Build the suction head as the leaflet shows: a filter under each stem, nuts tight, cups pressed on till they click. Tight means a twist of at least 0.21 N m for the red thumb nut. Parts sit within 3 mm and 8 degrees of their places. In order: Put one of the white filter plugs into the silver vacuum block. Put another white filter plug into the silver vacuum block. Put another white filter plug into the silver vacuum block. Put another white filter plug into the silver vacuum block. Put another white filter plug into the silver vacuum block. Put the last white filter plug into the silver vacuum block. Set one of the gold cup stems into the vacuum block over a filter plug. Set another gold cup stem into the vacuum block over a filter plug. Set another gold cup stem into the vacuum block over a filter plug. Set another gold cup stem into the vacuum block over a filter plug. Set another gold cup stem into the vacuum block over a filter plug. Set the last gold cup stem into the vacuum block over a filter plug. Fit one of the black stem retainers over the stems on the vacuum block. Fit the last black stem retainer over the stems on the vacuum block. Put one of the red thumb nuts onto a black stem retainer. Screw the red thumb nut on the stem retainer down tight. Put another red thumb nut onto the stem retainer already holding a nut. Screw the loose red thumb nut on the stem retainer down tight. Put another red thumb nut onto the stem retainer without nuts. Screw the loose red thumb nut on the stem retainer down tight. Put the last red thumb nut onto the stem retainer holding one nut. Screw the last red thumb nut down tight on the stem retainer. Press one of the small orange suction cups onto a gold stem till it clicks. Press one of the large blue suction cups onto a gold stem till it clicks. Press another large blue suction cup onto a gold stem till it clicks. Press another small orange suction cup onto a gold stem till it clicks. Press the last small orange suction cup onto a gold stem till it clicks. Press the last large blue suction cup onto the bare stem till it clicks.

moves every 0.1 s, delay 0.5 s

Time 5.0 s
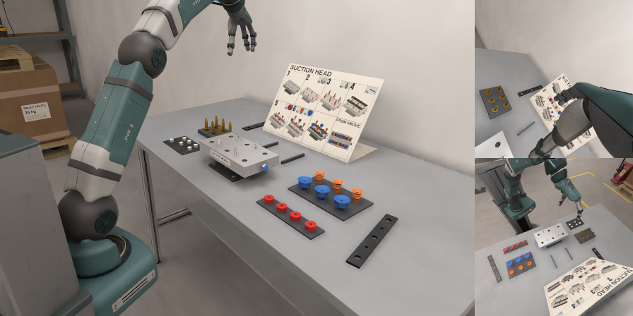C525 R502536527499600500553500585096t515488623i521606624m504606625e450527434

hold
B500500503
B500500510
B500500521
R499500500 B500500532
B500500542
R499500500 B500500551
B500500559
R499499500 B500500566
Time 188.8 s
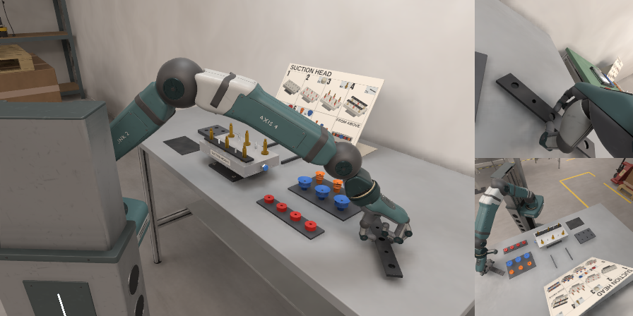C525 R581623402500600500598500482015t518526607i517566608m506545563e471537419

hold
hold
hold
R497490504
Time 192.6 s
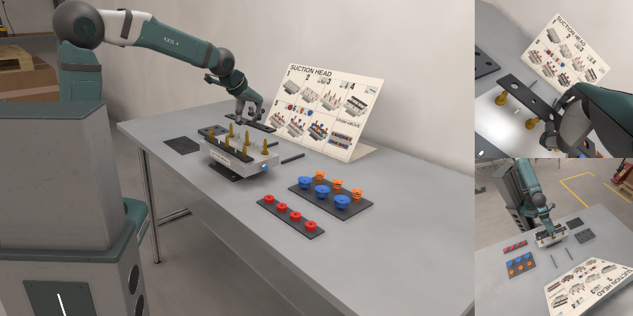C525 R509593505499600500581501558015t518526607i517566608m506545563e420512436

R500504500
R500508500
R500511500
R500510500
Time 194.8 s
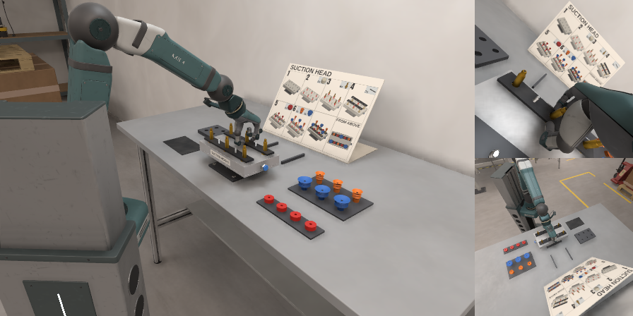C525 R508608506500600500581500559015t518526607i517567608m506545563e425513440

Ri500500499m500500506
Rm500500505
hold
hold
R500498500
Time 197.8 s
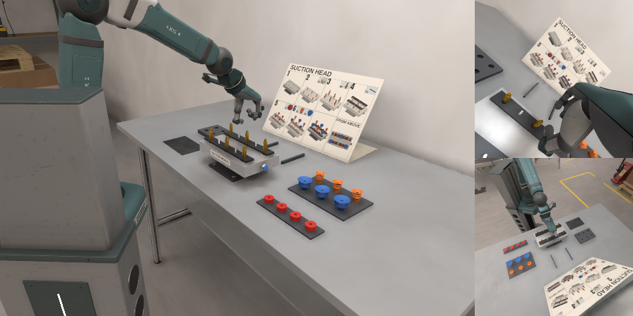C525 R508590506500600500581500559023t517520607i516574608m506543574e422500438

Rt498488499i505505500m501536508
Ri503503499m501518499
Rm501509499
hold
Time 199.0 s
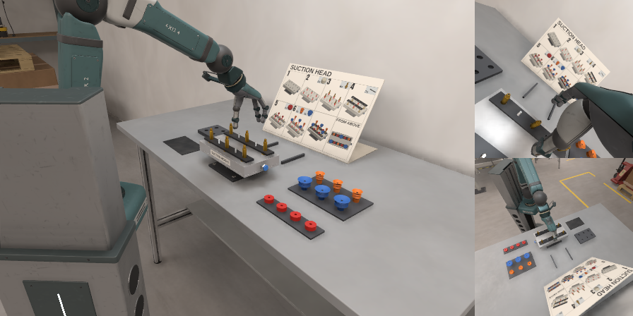C525 R509586505500600500581500558076t515502624i523593627m507594625e421500437

R520513448499513500500t500502500i500494500m500495500
R520514449499513500500t500502500i500495500m500497500
R520515449499513500500t500502500i500499500
R520516449499512500500t500507499i500496499m500496499
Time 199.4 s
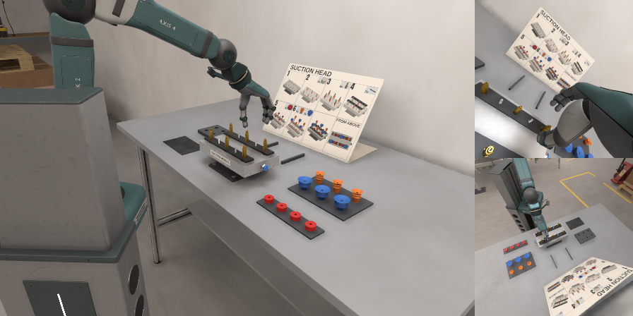C525 R515584488500600501589499545049t515517625i524582626m507579625e418500433

R520515448499512500500t500502500i500498500m500499500
R520515448499512499500t500506499i500496500m500497500
R520516448500512499500t500498500i500500501m500502500
R519517448500512500500m500502500
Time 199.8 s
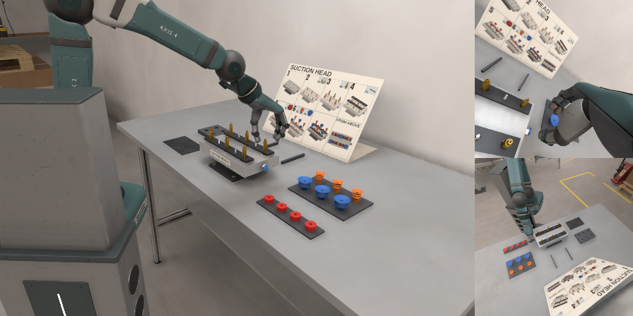C525 R523590468500600501596500528040t515519625i524575626m507573625e420500432

R519517448499512500500i500501500
R519518449499511500500
R518521450499510500500
R517524453499509499500
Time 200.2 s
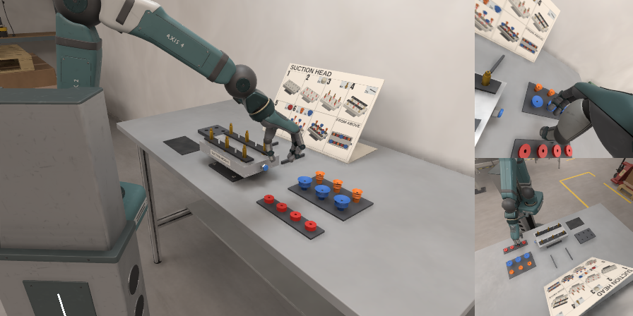C525 R531596448500600501599500511032t515524624i524572626m507571625e426501432

R515527458499508499500
R510527471500506499500
R505524484
R501515493
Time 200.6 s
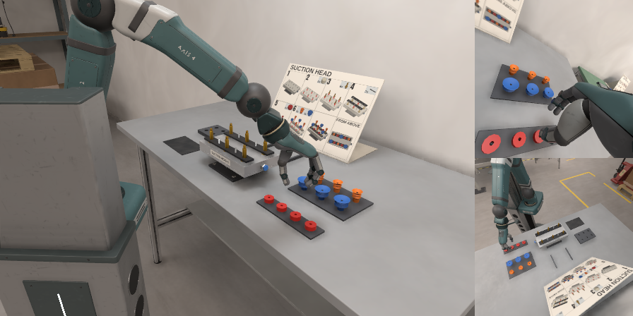C525 R538604428499600500600501495037t515521624i524573626m507573625e436503429

hold
R500501499500500500500
hold
hold
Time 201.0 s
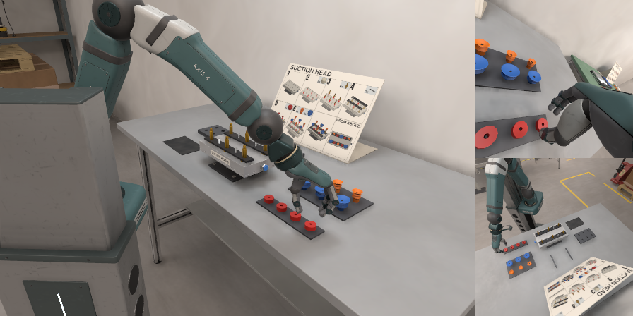C525 R543615417500600500599500487037t515521624i524573626m507573625e446506425

hold
R500507500
R500514501
R500516501
R500512501
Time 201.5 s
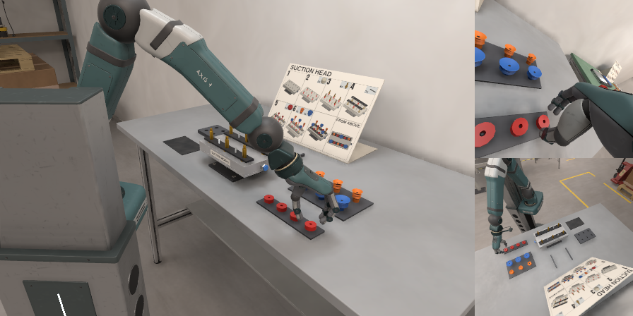C525 R543616416500600500599500487037t515521624i524573626m507573625e447507425

R500507500
hold
hold
Rt500505500i500495500m500496500
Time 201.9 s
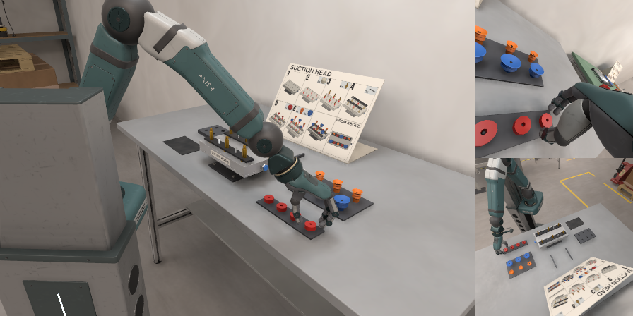C525 R543621416500600500599500487037t515521624i524573626m507573625e449508425

hold
Ri500494499m500496500
Rt500503500i500494499m500496500
Rt500503500i500495500m500496500
R500500500t500503500m500496500
Rt500499500i500501500m500496500
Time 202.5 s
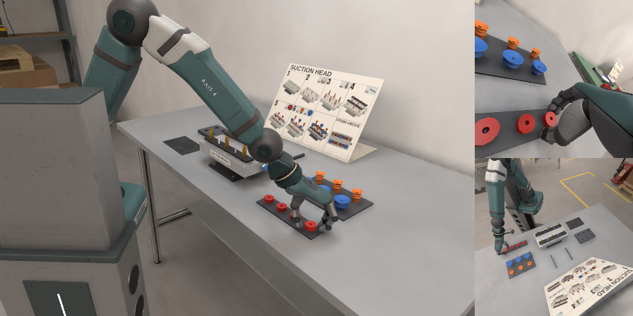C525 R543622416500600500599500487033t515523624i524571626m507571625e451509425

R500499500m500496500
R500492500t499500500i500499500m500501500
R500482501t500506499i499497500m500499499
R497473504500499500500t500509498i499495499m500498499
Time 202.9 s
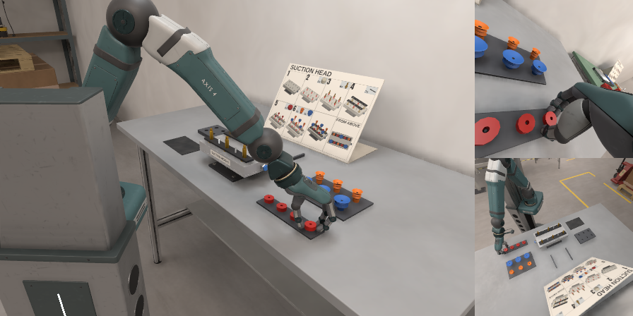C525 R543622416500600500599500487024t515526624i524564625m507566625e451509425

R494467509500498500500t501506499i499497499m500498499
R487465520500496500500t501506499i500496499
R480467531500493500500t501507499i500495499m500498500
R474472538500491500500t501508498m500497499
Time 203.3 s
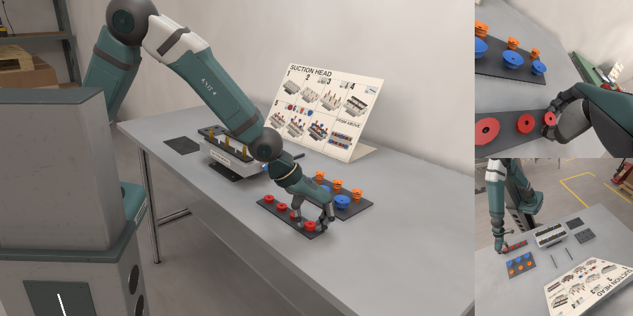C525 R543620416500600500599500487024t515526624i524565625m507564625e448508425

R472477542500491501500t501509498i499494498
R471482545500490501500t501510497i498493498m499496498
R471485546500489501500t501511497
R470486547500488500500i499493498
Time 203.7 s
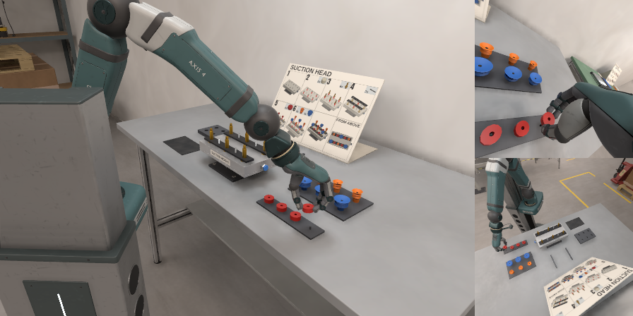C525 R539607422500600500600500491021t515528624i524564625m507563624e436503428

R470486547501488501500t501512497i499492498m500496499
R470487548501488501500
R470487549501487501500
R469487549501486500500
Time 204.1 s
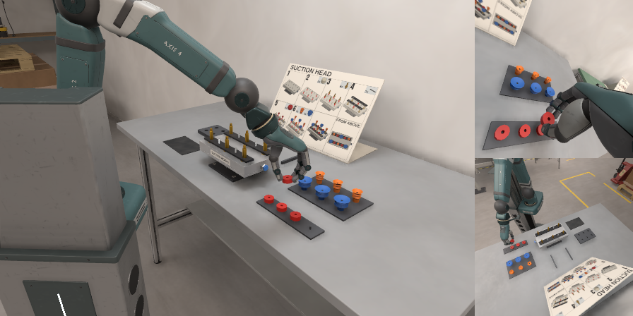C525 R527597439500600499600500505020t515529624i524564625m506563624e421500430

R469487549500486500500
R469488549500485501500
R469488549500485501500
R468490550501485501500
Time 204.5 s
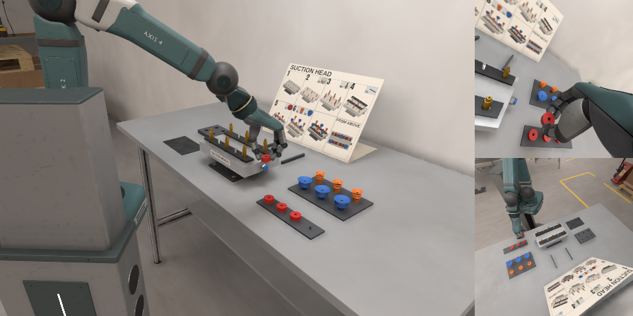C525 R515592457500600500597500523019t514529624i524564625m506562624e410499429

R467493550501485501500
R467500550501485501500
R469508548501485500500
R475521538501488500500
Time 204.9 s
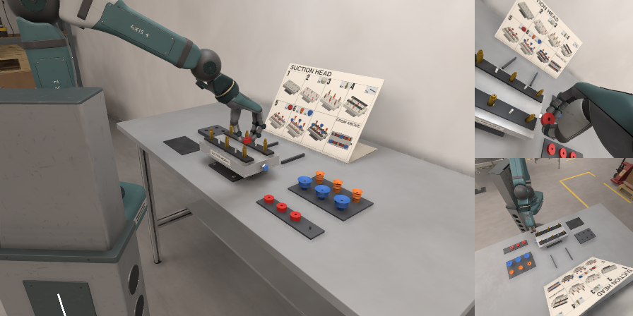C525 R503586475500600499591500542019t514529624i524564625m506562624e404500426

R482531526501492501500
R489530515
R495523507
R497512503t502510498i499493498
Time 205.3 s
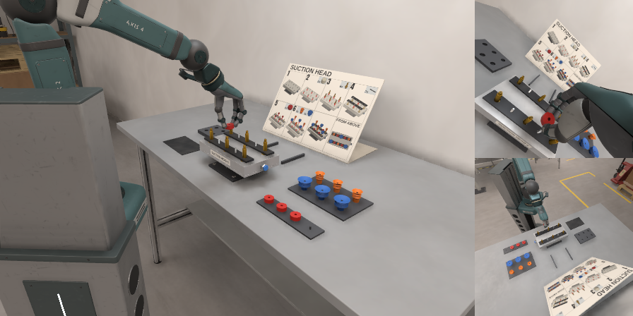C525 R491584494500600499579500561019t514529624i524564625m506562624e405500424

Rt502508498i499494498m500498499
hold
hold
hold
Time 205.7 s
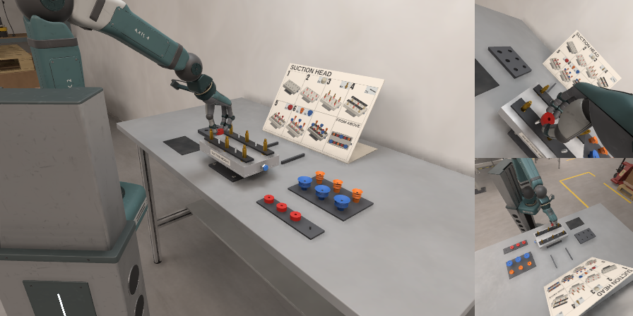C525 R485595503500600500573500568019t514529624i524564625m506562624e410499429

R503500501
R506501501
R505503500500500500500
R502505500
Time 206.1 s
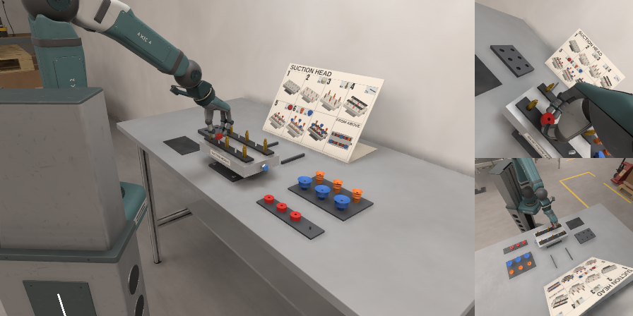C525 R484597503500600500573500568020t515528624i524563625m506562624e411499429

R501508500t501512498m500498500
R501509500t501513497i499494498
R501507501i499493498m500497499
R501506500
R502505501m500498499
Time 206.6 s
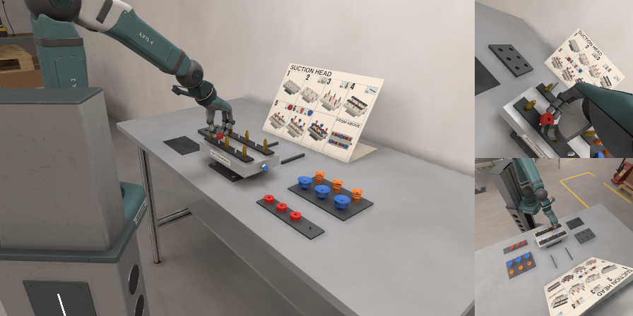C525 R486598503500600500573500568020t515527624i524563625m506562624e412499430

hold
hold
R502499500
R502494500
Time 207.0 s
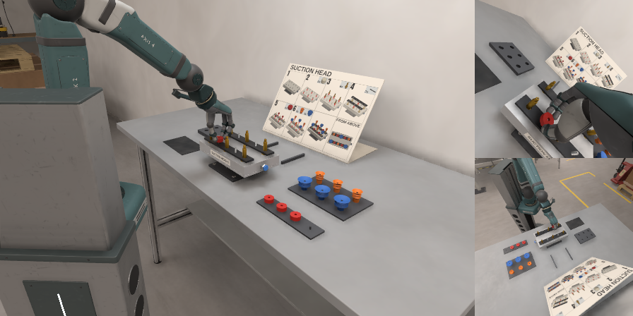C525 R485600504500600500573500568019t514527624i524562625m506561624e413499431

R502491501
R502488501
R501491500t501513497i499495499m500498500
R500497500t501505499m500498500
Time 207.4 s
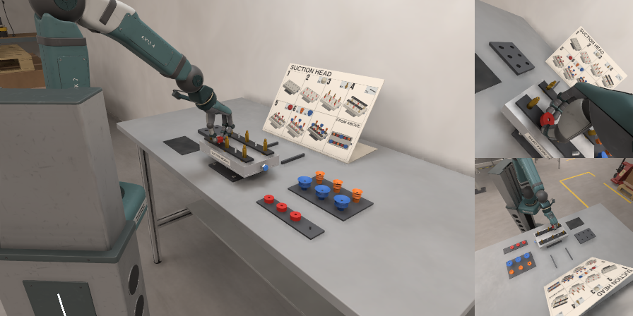C525 R485600503500600500573500568019t515527624i524562625m506560624e413499431

Rt501503499i500498500m500497499
Rt499496503i501500502m500498502
R500500500500500500500
Rt499497503i501499502m500498502
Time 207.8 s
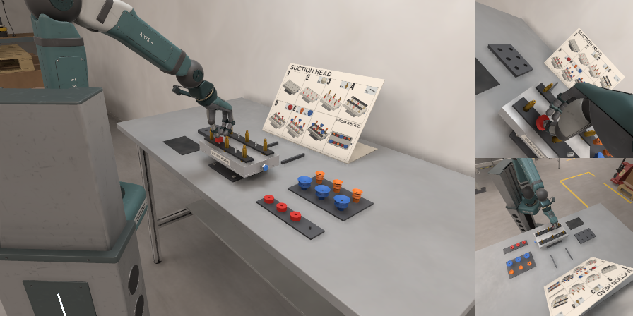C525 R486597504500600500573500568004t516539622i523556623m506559623e412499430

Rt500503501i500495500m500495500
Rt500505500i500494500m500495500
Rt500496500i500503500m500507500
Rt500484500i500516500m500517500
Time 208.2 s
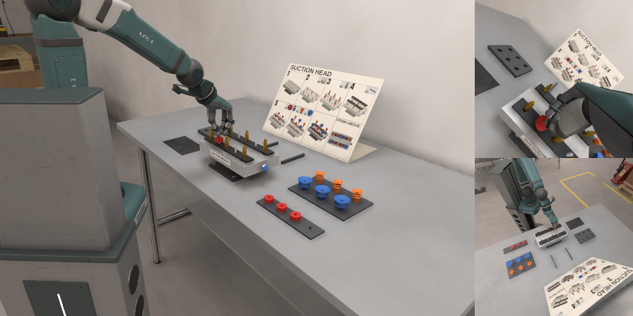C525 R486597504500600500573500568004t515537624i524557625m506556625e411499430

Rm500516500
Ri500513500
hold
hold
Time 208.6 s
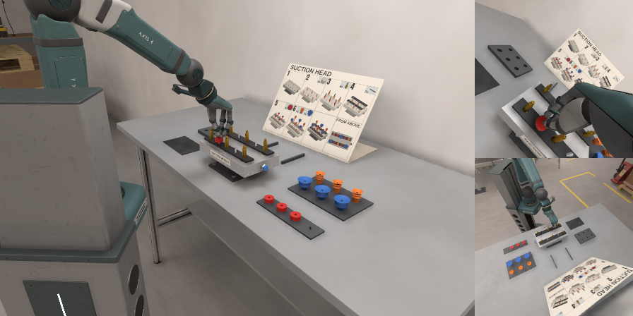C525 R486597504500600500573500568000t515539625i524553626m506554625e411499430

Ri500500499
hold
hold
hold
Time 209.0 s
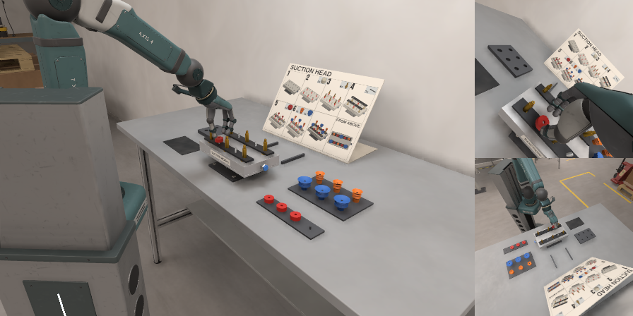C525 R486597504500600500573500568031t515524625i524570626m506569626e411499430

R497505499
R495509499
R496512499
R499511500
R500507500
hold
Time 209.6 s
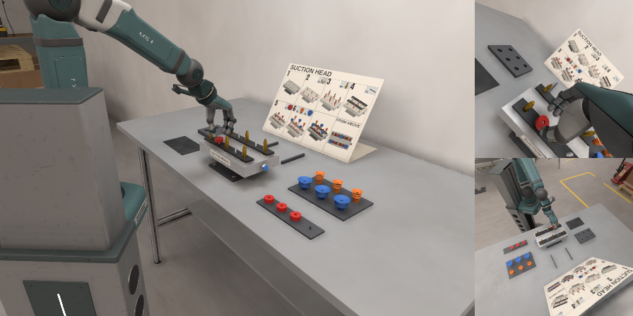C525 R485597504500600500573500568031t515523625i524570625m506570626e411499430

hold
R504499504
R508499509500499500500
R504500512500498500500
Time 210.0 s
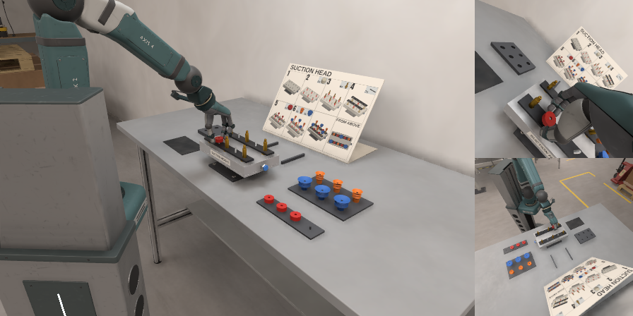C525 R485602503500600500573500568031t515523625i524570625m506570626e413499431

R499499515500497500500t500503499
R500500516500497500500t502508499
R506500516t502510499
R514500511501501499500t501512499
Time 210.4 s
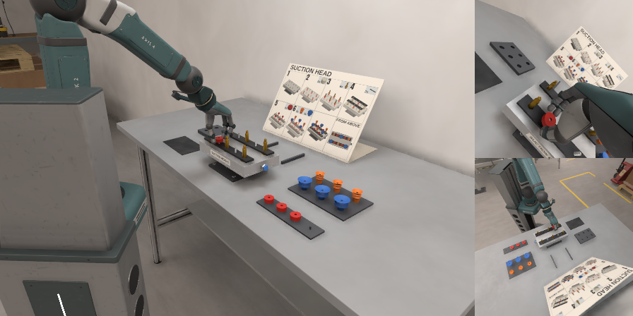C525 R486601505500600500573500568034t515521625i524570625m506570626e414499432

R518500506501502499500t498514498
R518500498500503500500t493513498
R513500490500504500500t491506498
R505500484500504500500t496499500
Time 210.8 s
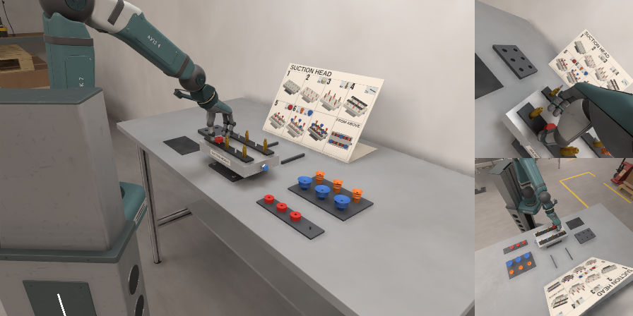C525 R486601510500600499570501571039t518516625i524570625m506570626e417500436

R500501483500503500500t500495501m500502500
R493500486t501493501m500501500
R488501490t501491502
R485501497500498500500t503489502
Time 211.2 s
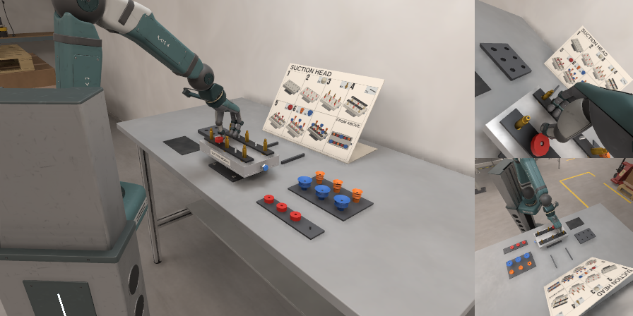C525 R493601510500600500574500568024t515530623i524570625m506569625e420500438

R484501504500496500500t505489502
R486500511500495500500t509491502
R491500515500496500500t511497501
R499500516t510502500
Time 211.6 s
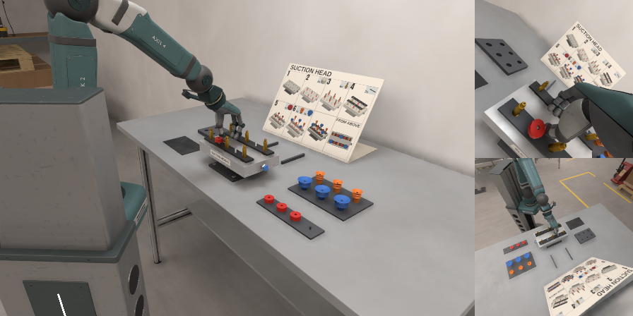C525 R491601504500600500575500566025t511530623i524570625m506570625e417499434

R506500515500499500500t506506500
R512500511500500500500t503508500
R517500505500502500500t500510499
R517500497500504500500t497510499
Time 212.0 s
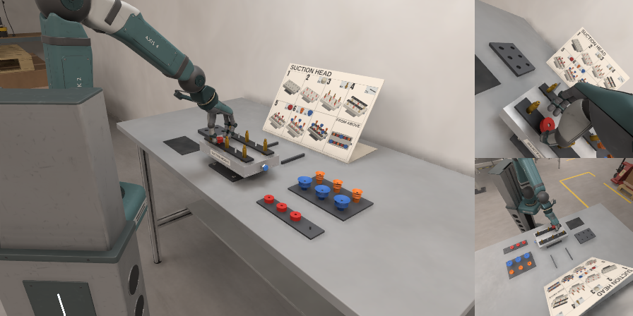C525 R486601507500600500571500570040t514515625i524570625m506570625e415499434

R514500490500504500500t495508499
R506501484500504500500t493503500
R499502482500503500500t492499500
R492502484t491496500
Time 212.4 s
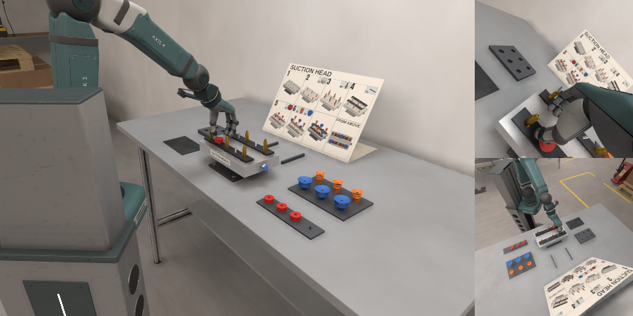C525 R490601512500600500572500570036t524519625i524570625m506570625e419500438

R487501489t493491501
R484501496500498500500t496488502
R484501503500496500500t500487502
R486501510500495500500t505488502
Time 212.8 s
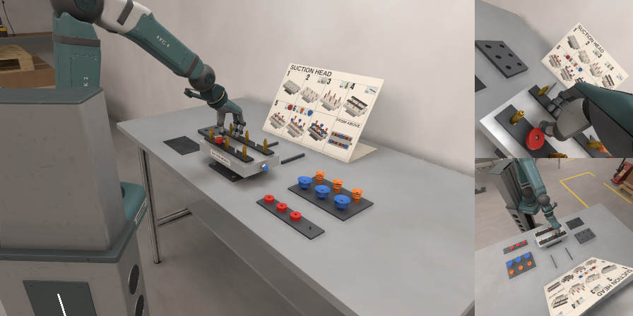C525 R493601507500600500575500566022t519533623i524570625m506570625e419500436

R490502515500496500500t509493502
R498501516500497500500t512499502
R505501515t511506501
R513500511500501500500t509510500
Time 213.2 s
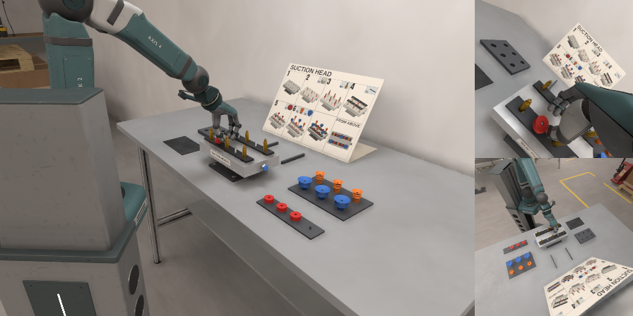C525 R488601505500600500574500567030t505525623i524570625m506570625e415499433

R517500506500502500500t504514499
R517500498500503500500t499516498
R514500491500504500500t496512498
R507500484500504500500t492507499
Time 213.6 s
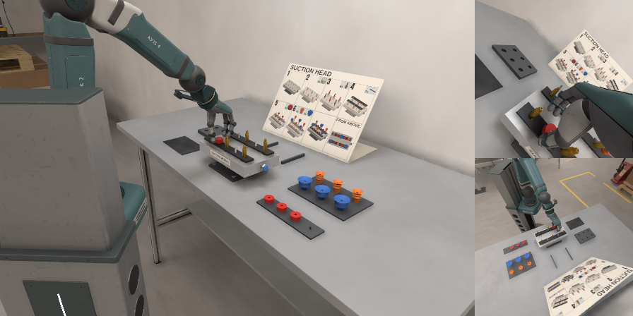C525 R487602510500600500570500571044t516510625i524570625m506570625e417500436

R500502482500503500500t493502500
R492502485t492498501
R487501489t493493501
R485501496500498500500t496489502
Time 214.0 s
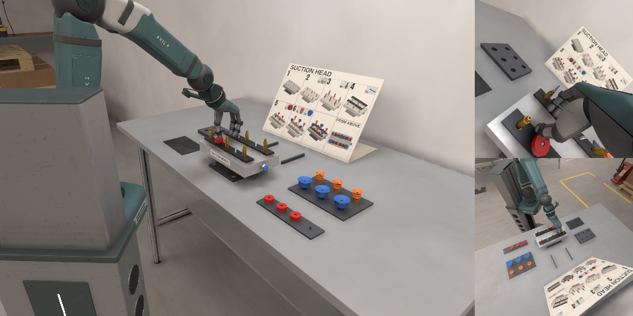C525 R493601510500600500574500568027t522527624i524570625m507568625e420500438

R483501503500496500500t500486503
R486501510500495500500t505486503
R489501515500496500500t509489503
R497501517500497501500t513497502
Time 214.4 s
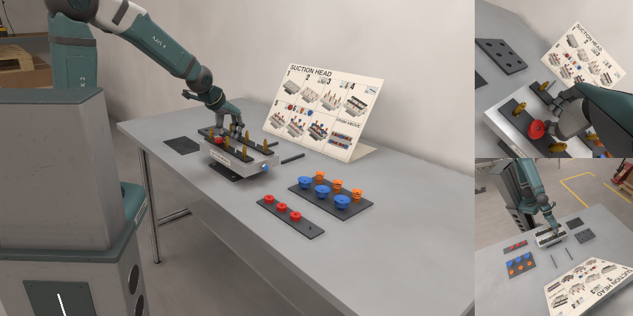C525 R491601505500600500575500566019t512536622i524570625m506570625e417500434

R506501516t514504501
R513501511500501500500t511509499
R517500506501502500500t505513499
R517500498501503499500t500514498
